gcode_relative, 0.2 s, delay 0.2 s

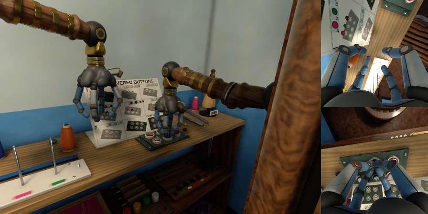R 526 -100 50, 0 0 -100, 68 73 0, 13, tips 0 -14 180, 16 -1 180, 0 18 180, -19 1 180. L 552 198 171, 0 0 -100, -32 -95 0, 70, tips 0 45 179, 45 0 179, 0 -45 179, -45 0 179. Base. Camera -100 281 392, 84 -45 -29, -46 -89 4

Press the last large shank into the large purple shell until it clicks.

T1 G91 G1 X-0.2 Y-0.8 Z4.0 A0.0 B0.0 C0.0 S13.8
T1 M100 (thumb) 0.0 -9.0 2.0
T1 M100 (index) 10.0 0.0 2.0
T1 M100 (middle) 0.1 9.0 2.0
T1 M100 (ring) -8.7 -0.2 3.3
T2 G91 G1 X0.0 Y0.0 Z0.0 A0.0 B0.0 C0.0 S69.8
